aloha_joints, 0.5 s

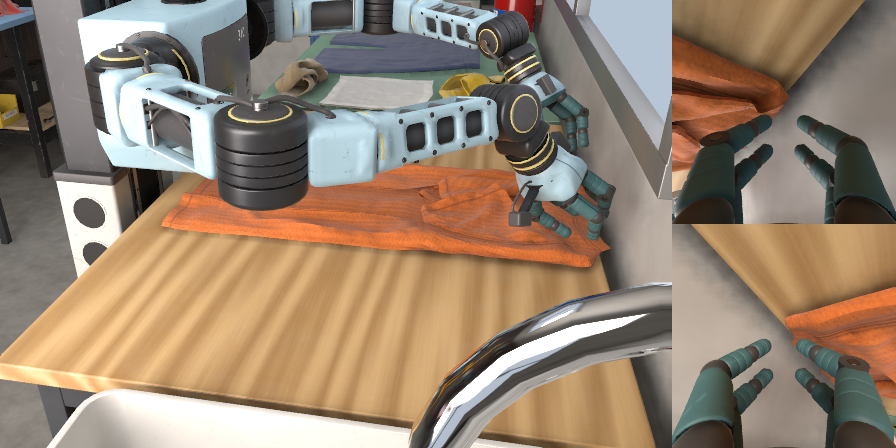R joints 90 41 -91 86 -103 50 81, 658 -129 915, 56 32 -76, -75 58 -32, 25, tips 19 -21 131, 19 21 131, -19 20 131, -19 -20 131. L joints 89 41 -90 85 -103 51 79, 661 135 918, 56 -32 -76, 75 58 32, 25, tips 18 21 131, 19 -20 132, -19 -20 132, -19 20 132. Torso joints 604. Base. Camera 498 -976 1335, -19 86 -47, 98 21 -1
[1.559, 0.720, -1.565, 1.486, -1.789, 0.889, 1.386, 0.22, 0.018, 0.021, 0.131, 0.019, -0.020, 0.132, -0.019, -0.020, 0.132, -0.019, 0.020, 0.132, 1.563, 0.719, -1.584, 1.504, -1.803, 0.873, 1.415, 0.22, 0.019, -0.021, 0.131, 0.019, 0.021, 0.131, -0.019, 0.020, 0.131, -0.019, -0.020, 0.131, 0.604, 0.000, 0.000, 0.000]

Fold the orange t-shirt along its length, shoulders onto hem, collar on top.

[1.464, 0.671, -1.476, 1.292, -1.565, 0.836, 1.303, 0.23, 0.018, 0.021, 0.131, 0.019, -0.020, 0.132, -0.019, -0.020, 0.132, -0.019, 0.021, 0.131, 1.465, 0.678, -1.494, 1.321, -1.576, 0.815, 1.330, 0.23, 0.019, -0.020, 0.131, 0.019, 0.020, 0.131, -0.019, 0.020, 0.131, -0.019, -0.020, 0.131, 0.604, 0.000, 0.000, 0.000]
